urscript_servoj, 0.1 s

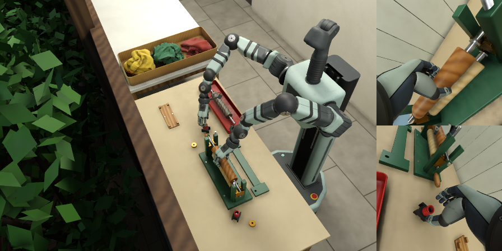R joints 116 61 40 101 24 -16 -93, 493 -270 83, -5 6 -100, 66 75 1, 45, tips 12 10 104, 18 68 106, 4 68 105, -11 68 103. L joints 131 -13 32 100 36 5 15, 539 28 128, 0 10 -100, -100 0 0, 38, tips 12 -16 104, 18 -66 105, 3 -66 105, -10 -66 103. Torso joints 735. Base. Camera 914 783 1487, -18 -60 -78, -92 39 -9
servoj([2.0234, 1.0725, 0.7052, 1.7698, 0.4228, -0.2844, -1.6256]) # right
rq_move(112) # right
set_thumb([0.012, 0.010, 0.104]) # right
set_index([0.018, 0.068, 0.106]) # right
set_middle([0.004, 0.068, 0.105]) # right
set_ring([-0.011, 0.068, 0.103]) # right
servoj([2.2777, -0.2186, 0.5640, 1.7490, 0.6246, 0.0801, 0.2585]) # left
rq_move(136) # left
set_thumb([0.012, -0.016, 0.104]) # left
set_index([0.018, -0.066, 0.105]) # left
set_middle([0.003, -0.066, 0.105]) # left
set_ring([-0.010, -0.066, 0.103]) # left
set_torso([0.735])
set_base([0.000, 0.000, 0.0000])

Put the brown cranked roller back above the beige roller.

servoj([2.0251, 1.0742, 0.7048, 1.7727, 0.4235, -0.2828, -1.6260]) # right
rq_move(111) # right
set_index([0.018, 0.068, 0.105]) # right
set_ring([-0.011, 0.068, 0.102]) # right
servoj([2.2462, -0.1970, 0.5894, 1.7442, 0.6603, 0.1061, 0.2407]) # left
rq_move(183) # left
set_thumb([0.015, -0.049, 0.092]) # left
set_index([0.017, -0.046, 0.101]) # left
set_middle([0.003, -0.057, 0.103]) # left
set_ring([-0.010, -0.061, 0.102]) # left
